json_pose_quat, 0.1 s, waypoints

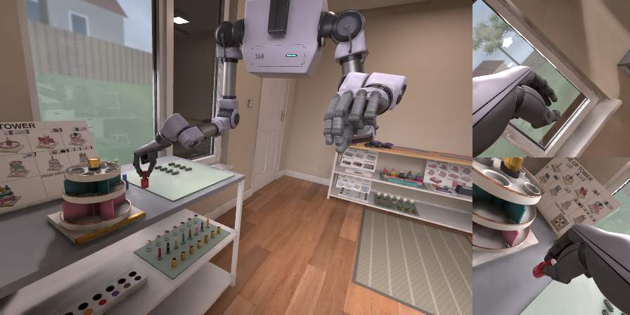R 362 -378 106, 3 -6 -100, 39 -92 7, 7, tips 15 35 124, 21 56 126, 5 58 125, -12 42 56, -28 39 51. L 504 258 335, 56 -10 -82, -73 42 -54, 15, tips 15 -32 124, 22 -62 125, 5 -62 125, -11 -40 66, -27 -38 60. Base. Camera 935 255 390, -88 -40 -24, -43 90 8
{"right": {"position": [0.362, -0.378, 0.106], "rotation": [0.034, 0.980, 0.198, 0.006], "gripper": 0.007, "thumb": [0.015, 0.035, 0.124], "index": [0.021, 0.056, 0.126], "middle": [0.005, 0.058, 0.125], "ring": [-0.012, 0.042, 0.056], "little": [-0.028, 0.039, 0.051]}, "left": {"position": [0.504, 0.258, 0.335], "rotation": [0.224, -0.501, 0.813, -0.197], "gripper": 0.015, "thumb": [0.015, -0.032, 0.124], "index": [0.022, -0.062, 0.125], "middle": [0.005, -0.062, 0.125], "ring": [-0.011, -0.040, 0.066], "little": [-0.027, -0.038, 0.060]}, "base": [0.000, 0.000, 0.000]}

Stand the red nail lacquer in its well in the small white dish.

{"right": {"position": [0.363, -0.378, 0.148], "gripper": 0.000, "thumb": [0.018, 0.057, 0.116], "index": [0.020, 0.043, 0.121], "middle": [0.005, 0.048, 0.120], "little": [-0.027, 0.039, 0.052]}, "left": {"rotation": [0.223, -0.498, 0.814, -0.198], "gripper": 0.016, "thumb": [0.015, -0.032, 0.123], "index": [0.021, -0.062, 0.125], "ring": [-0.012, -0.040, 0.066]}, "base": [0.000, 0.000, -0.001]}
